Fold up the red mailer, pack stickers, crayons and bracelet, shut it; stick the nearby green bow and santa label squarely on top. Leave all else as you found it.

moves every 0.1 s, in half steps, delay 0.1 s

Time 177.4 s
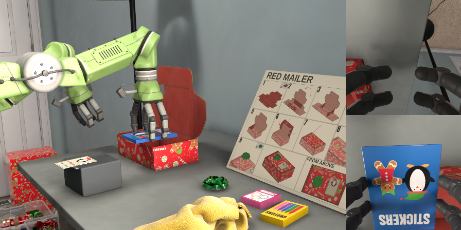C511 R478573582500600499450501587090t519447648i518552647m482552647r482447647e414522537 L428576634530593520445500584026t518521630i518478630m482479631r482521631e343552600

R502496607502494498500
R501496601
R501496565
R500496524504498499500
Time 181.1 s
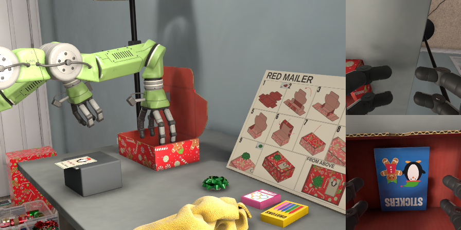C511 R481581606501600500447500585106t518439647i518561647m482560646r482440647e423518555 L428576634530593520445500584026t518521630i518478630m482479631r482521631e343552600

R493470497 L498490498
R497472496 L498488500
R500442498 L500492500
R498432498
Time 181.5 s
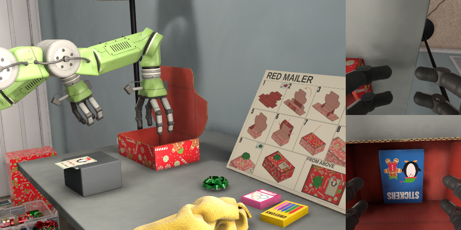C511 R481573605501600500447500585106t518439647i518561647m482560646r482440647e422516554 L428575635530593520445500584026t518521630i518478630m482479631r482521631e343551600

R495462497
hold
hold
hold
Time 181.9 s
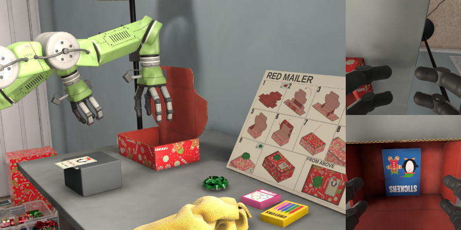C511 R480566605500600500447500585106t518439647i518561647m482560646r482440647e422511554 L428575634530593520445500584026t518521630i518478630m482479631r482521631e343551600

hold
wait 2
R497498496
hold
hold
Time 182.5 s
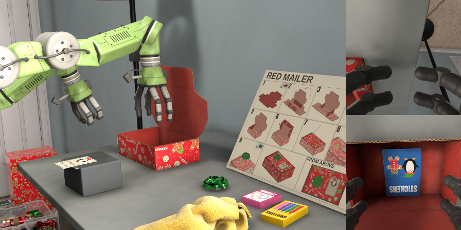C511 R480566605500600500447500585106t518439647i518561647m482560646r482440647e422511554 L428575634530593520445500584026t518521630i518478630m482479631r482521631e343551600

hold
B500497504
B499488515
B497474531
B496461547
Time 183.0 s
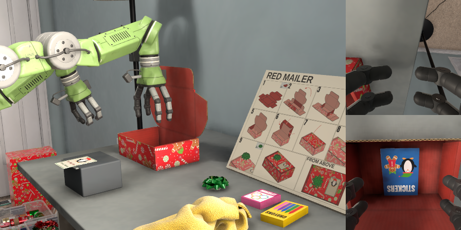C511 R479566607501600499444501583106t518439647i518561647m482560646r482440647e423511554 L426575635530593520443501582026t518521630i518478630m482479631r482521631e343551599

B496451559
B497443568
B497439573
B497439573
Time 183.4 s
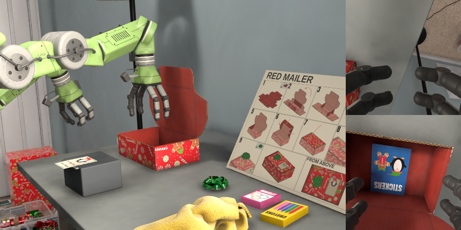C511 R476565612501600500433500574106t518439647i518561647m482560646r482440647e428511552 L419574632527593525431500573026t518521630i518478630m482479631r482521631e342551584

B497443569
R498498500500500500500 B497450560
B497460549
B498472534
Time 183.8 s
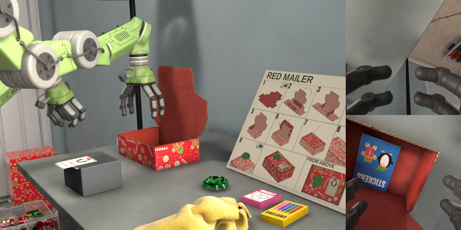C511 R470566620500600500418500558106t518439647i518561647m482560646r482440647e435511552 L411575627520593530417500556026t518521630i518478630m482479631r482521631e345551565

B499486518
R494498503
hold
hold
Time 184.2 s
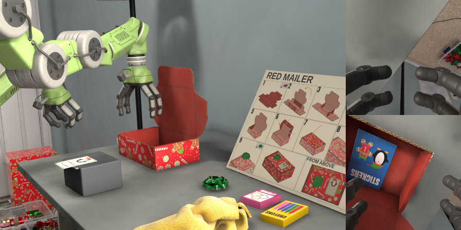C511 R469566622500600500416500554106t518439647i518561647m482560646r482440647e437511552 L409575626519593531415500552026t518521630i518478630m482479631r482521631e346551560

hold
hold
hold
hold
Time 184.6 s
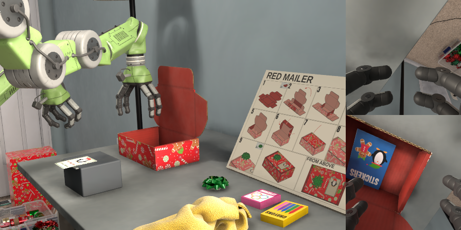C511 R468566622500600500416500554106t518439647i518561647m482560646r482440647e437511552 L408575627519593531415500552026t518521630i518478630m482479631r482521631e346551560

hold
R518502462500502500500t500501500i500499500m500498500r500501500
R540508424500504500500t500507500i500493500m500492500r500506500
R552512402500504500500t500512500i500488500m500487500r500512500
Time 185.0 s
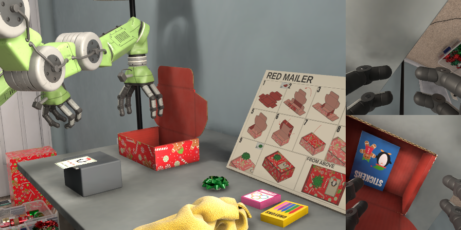C511 R470566620500600500416500554106t518439647i518561647m482560646r482440647e438512550 L408575627519593531415500552026t518521630i518478630m482479631r482521631e346551560

R554510401500504500500i500488500m500488500r500512500
R552512404498504500500t500507500i500495500m500494500r500505500
R551512406498504500500t500504500i500495500m500496500r500505500
R551512406498506500500t500494500m500496500r500503500
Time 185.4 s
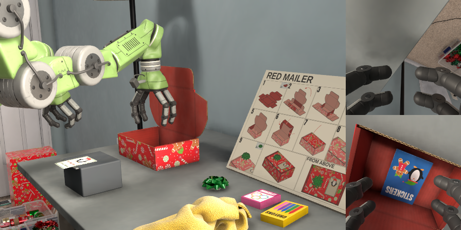C511 R482569598501600501418500557081t518452647i518549647m482547646r482451647e440520536 L408575626519593531415500552026t518521630i518478630m482479631r482521631e346551560

R551510406t500501501i500487500m500487500r500513500
R551510406498504500500t500501500i500499500m500500501r500501500
R551510406498504500500t500506500i500495500m500497500r500505500
R551510406498506500500t500503499i500505500m500506500r500495500e512522455
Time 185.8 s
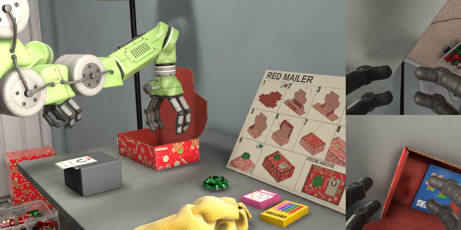C511 R493571579500600501420500560074t518452647i518542647m482541647r482458647e442524524 L408575627519593531415500552026t518521630i518478630m482479631r482521631e346551560

R549510406
R549508406498504500500m500504500
R549504406500506500500
R546504405
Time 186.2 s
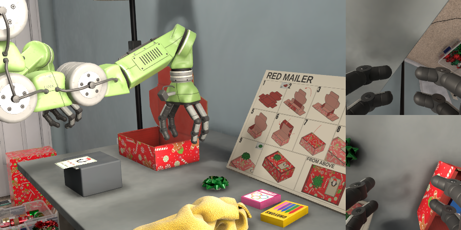C511 R502573562500600500422500562075t518455646i518545647m482545647r482455647e444528515 L408575627519593531415500552026t518521630i518478630m482479631r482521631e347552560

R546502405498504498500
R544500405498504498500
R544498405498506500500
R544498405500506500500
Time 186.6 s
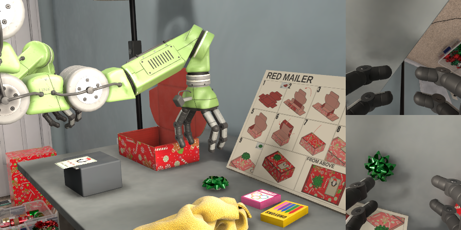C511 R513574540500600500424500565075t518455646i518546647m482545647r482454647e447530507 L408575626519593531415500552026t518521630i518478630m482479631r482521631e347552560

R544498405
R544498405500504498500
R544498405498506498500
R544498405
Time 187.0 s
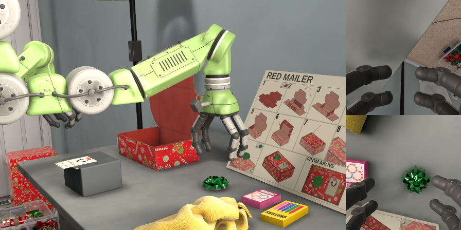C511 R522574523500600501426499567075t518455646i518546647m482545647r482454647e451530500 L408575626519593531415500552026t518521630i518478630m482479631r482521631e347552560

R545498407498504498500
R545498407500504498500
R544496405500506498500
R544496403
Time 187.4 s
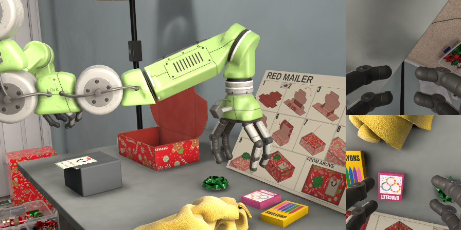C511 R533574501500600501428499570075t518455646i518546647m482545647r482454647e458529493 L408575626519593531415500552026t518521630i518478630m482479631r482521631e347552560

R542496405498504498500
R542498405498506498500
R541498412500506498500
R525498445
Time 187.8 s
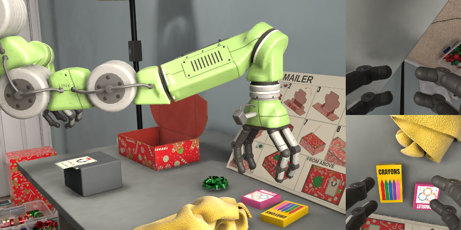C511 R543574481499600500431499573075t518455646i518546647m482545647r482454647e466526485 L408575626519593531415500552026t518521630i518478630m482479631r482521631e347552560

R509496480
hold
hold
hold
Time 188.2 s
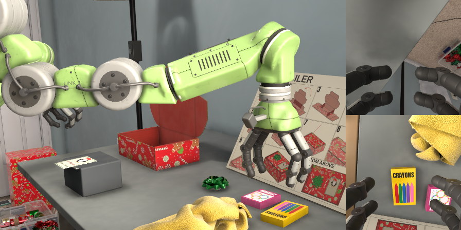C511 R545574476500600500432500573075t518455646i518546647m482545647r482454647e470525482 L408575626519593531415500552026t518521630i518478630m482479631r482521631e347552560

hold
hold
R496498501
R496498503
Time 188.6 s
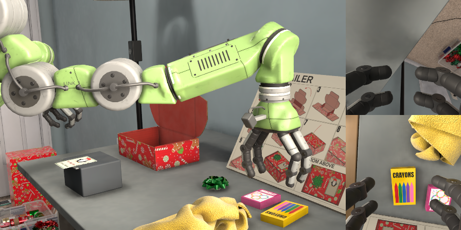C511 R545574476500600500432500573075t518455646i518546647m482545647r482454647e470525482 L408575626519593531415500552026t518521630i518478630m482479631r482521631e347552560

hold
hold
hold
R510524510500498500500
R522550523
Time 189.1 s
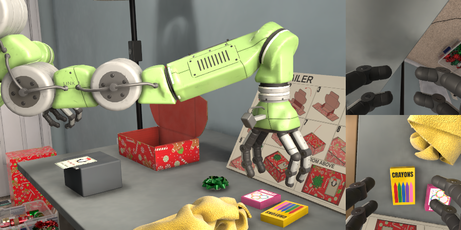C511 R545574477500600500432500573075t518455646i518546647m482545647r482454647e469525482 L408575627519593531415500552026t518521630i518478630m482479631r482521631e347552560

R525566528500496500500
R523564526
R515556518
R505548507
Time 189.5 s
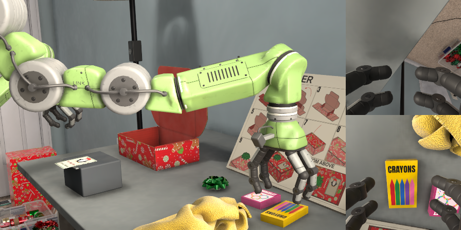C511 R550586482499600501430499572075t518455646i518546647m482545647r482454647e474528484 L409575627519593531415500552026t518521630i518478630m482479631r482521631e347552560

R498540500
R496532499
R498516498
hold
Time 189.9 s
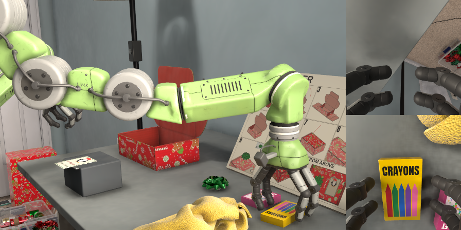C511 R551595483500600501430499572075t518455646i518546647m482545647r482454647e474531484 L408575626519593531415500552026t518521630i518478630m482479631r482521631e347552560

hold
Rt500503500i500497500m500497500r500503500
Rt500509500i500492500m500492500r500508500
R498498500t500512500i500488500m500488500r500512500
Rt500512500i500488500m500488500r500512500
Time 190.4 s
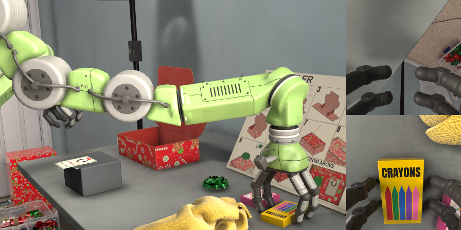C511 R551596483500600500430500572069t518458646i518543647m482543647r482457647e474531484 L408575626519593531415500552026t518521630i518478630m482479631r482521631e347552560

Rt500511500i500488500m500488500r500512500
Rt500501500i500499500m500499500r500501500
Rt500506499i500489498m500490498r500509498
Rt500513497i500479495m500480495r500519495
Rt500518495i500473492m500474492r500525492
Ri500475493m500476493r500524493
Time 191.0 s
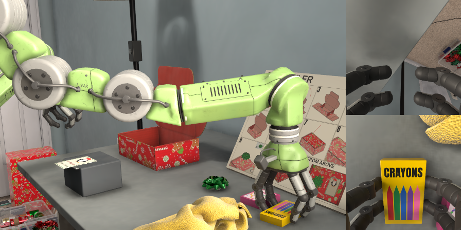C511 R551596483500600500430500572050t518468647i518533647m482533647r482467647e474531484 L408575626519593531415500552026t518521630i518478630m482479631r482521631e347552560

hold
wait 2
R498480498
R494460503
R483442519500502500500e490498510 Le502498502
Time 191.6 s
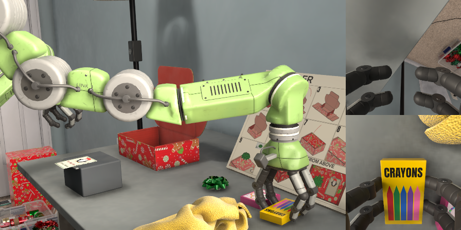C511 R551594483500600501430500572049t518468646i518533646m482532646r482468646e474531484 L408575626519593531415500552026t518521630i518478630m482479631r482521631e347552560

R469438542500504500500
R457450566500506500500
R445468583
R439482592500504502500
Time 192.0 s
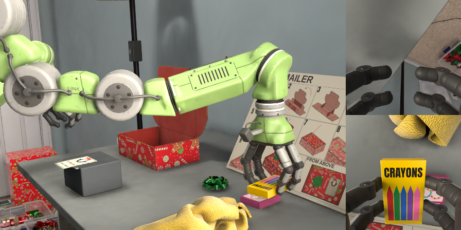C511 R546584491501600500432501573049t518468646i518533646m482532646r482468646e469531488 L408574626519593531415500552026t518521630i518478630m482479631r482521631e347552560

R439484592500504502500
R439484592500506502500
R439482590
R439482592500504502500
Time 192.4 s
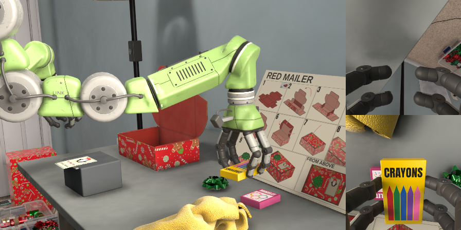C511 R533580512501600500435501576049t518468646i518533646m482532646r482468646e459533495 L408575627519593531415500552026t518521630i518478630m482479631r482521631e347552560

R439482592500504502500
R439484592501504504500e471496531 Le500498502
R439484592503504504500
R439484592500504502500
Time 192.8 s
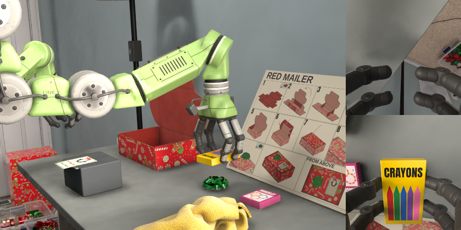C511 R521577530501600500437501578049t518468646i518533646m482532646r482468646e451532502 L408575627519593531415500552026t518521630i518478630m482479631r482521631e347551560

R439484592500504502500
R441486592500504502500
R443488593502504502500
R443492595502506500500
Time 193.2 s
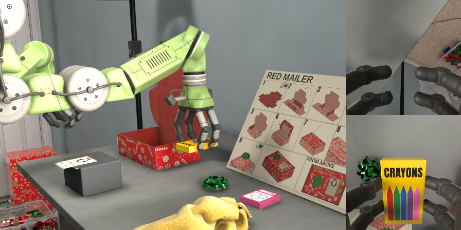C511 R509574549500600499440501580049t518468646i518533646m482532646r482468646e446530508 L408575626519593531415500552026t518521630i518478630m482479631r482521631e347551560

R445494595
R447496594500504502500
R447498594500504502500
R448498596502504500500
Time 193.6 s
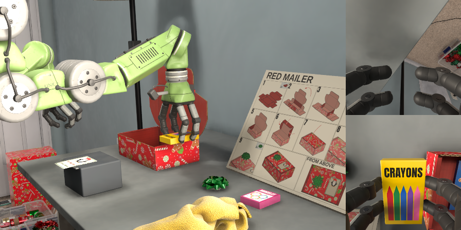C511 R498573569500600499442501582049t518468646i518533646m482532646r482468646e443527517 L408575627519593531415500552026t518521630i518478630m482479631r482521631e347551560

R447498594502504500500
R447496594502504500500
R449498594502504500500
R449498592502504500500
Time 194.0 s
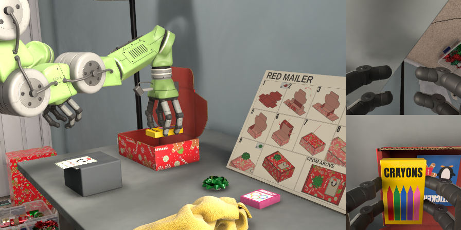C511 R487573589500600499445501583049t518468646i518533646m482532646r482468646e441523528 L408575627519593531415500552026t518521630i518478630m482479631r482521631e346551560

R452498586502504500500
R467496556
hold
hold
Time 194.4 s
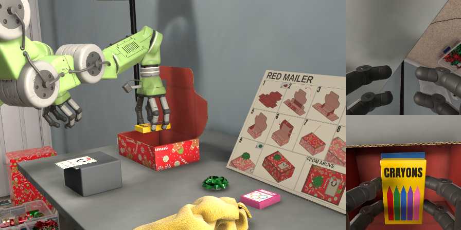C511 R479573604500600499447501585049t518468646i518533646m482532646r482468646e440519538 L408575627519593531415500552026t518521630i518478630m482479631r482521631e346551560

hold
hold
hold
R500500498
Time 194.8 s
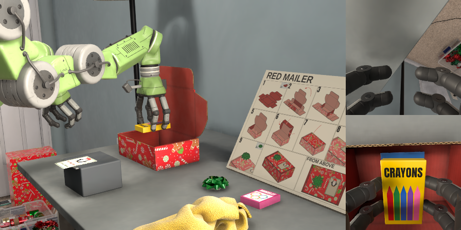C511 R480573604500600500447500585049t518468646i518533646m482532646r482468646e440519538 L408575626519593531415500552026t518521630i518478630m482479631r482521631e346551560

hold
hold
R499498496
hold
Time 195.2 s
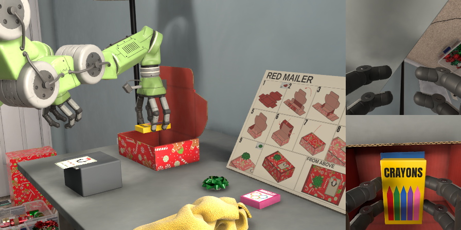C511 R480573604500600500447500585049t518468646i518533646m482532646r482468646e440519538 L408575627519593531415500552026t518521630i518478630m482479631r482521631e346551560

R500500498
R507512503
R514526508
R513538506
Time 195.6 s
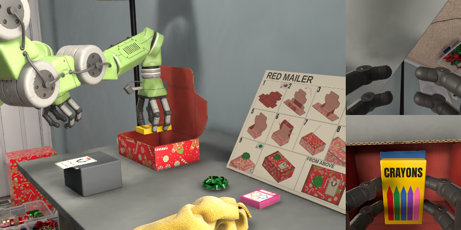C511 R481575604500600500447500585049t518468646i518533646m482532646r482468646e440519538 L408575627519593531415500552026t518521630i518478630m482479631r482521631e346551560

R509542505
R504546501
R500546498
R497544496
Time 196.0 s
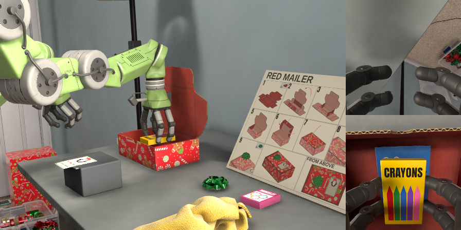C511 R483584606500600500447500585049t518468646i518533646m482532646r482468646e442522540 L408575627519593531415500552026t518521630i518478630m482479631r482521631e346551560

R498540498
R500530498
R498520498t500513496i500481495m500482495r500517496
R498508498t500504499i500493499m500494499r500506499
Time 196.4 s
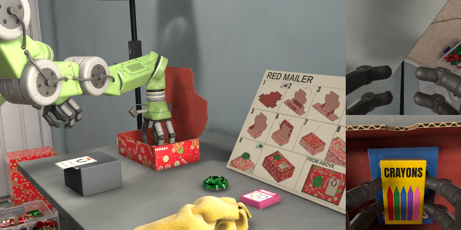C511 R483592606500600500447500585049t518468646i518533646m482532646r482468646e442526540 L408575627519593531415500552026t518521630i518478630m482479631r482521631e346551560

Rt500499500i500501500m500501500r500499500
Rt500499500m500501500r500499500
Rt500499500i500502500m500502500r500499500
Rt500499500i500502500m500502500r500499500
Rt500495500i500506500m500505500r500495500
Rt500494500i500507500m500505500r500494500
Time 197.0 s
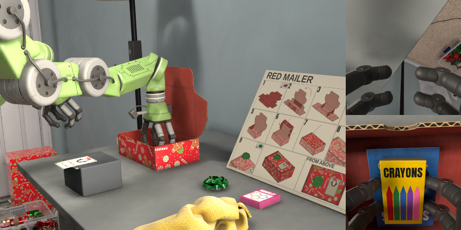C511 R483593605500600500447500585054t518465646i518535646m482535646r482465646e442527540 L408575627519593531415500552026t518521630i518478630m482479631r482521631e346551560

Rt500496500i500507500r500494500
R500500498i500505500r500495500
Rm500502500
Ri500503501
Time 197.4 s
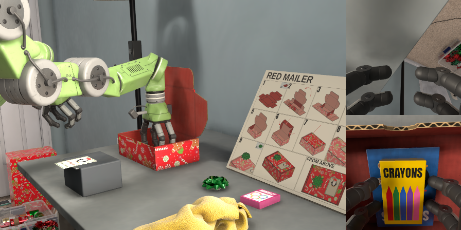C511 R483593605500600500447500585065t518460646i518541646m482539646r482459646e442527540 L408575627519593531415500552026t518521630i518478630m482479631r482521631e346551560

Ri500502501m500502501
Ri500501501m500501501r500500501
Rr500502500
R498496498m500499500r500503500
R498474498i500500501
R496446499i500499500
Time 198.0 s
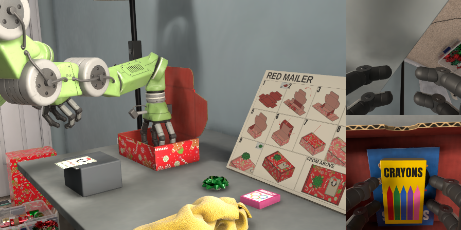C511 R482592605500600500447500585067t518460646i518543647m482540647r482459646e442527540 L408575627519593531415500552026t518521630i518478630m482479631r482521631e346551560

R493418497i500497499e500476500 Le502498502
R496410489t500496500i500501499m500503500r500497500
R513436457t500492500i500506500m500507500r500493500
R534474425m500507500
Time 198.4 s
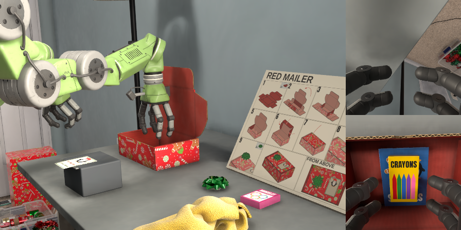C511 R482576604501600501447500585068t518458646i518542647m482541647r482458647e441523539 L408575627519593531415500552026t518521630i518478630m482479631r482521631e346551560

R547494407498498502500
R550496404
R548498404498496500500
R548498404
